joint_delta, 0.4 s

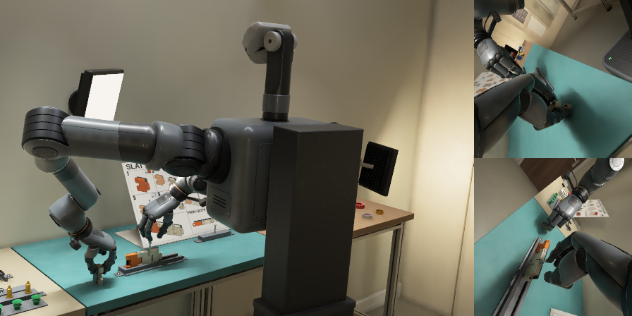R joints 36 24 -56 111 42 -64 -25, 478 105 940, 31 1 -95, -5 100 0, 19, tips 17 29 124, 25 63 124, 6 65 125, -13 40 66. L joints 55 96 -90 121 129 -24 -97, 431 294 882, 31 0 -95, 0 100 0, 13, tips 17 -31 123, 25 -60 125, 6 -61 125, -13 -42 57. Torso joints 728. Camera -1004 782 1504, 82 -53 -19, -53 -84 6

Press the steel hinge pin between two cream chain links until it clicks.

R497496493487494508496501t500500500i500503501m500500500r500500500 L500499501498501499499487t501490497i499506498m500505498r500500500
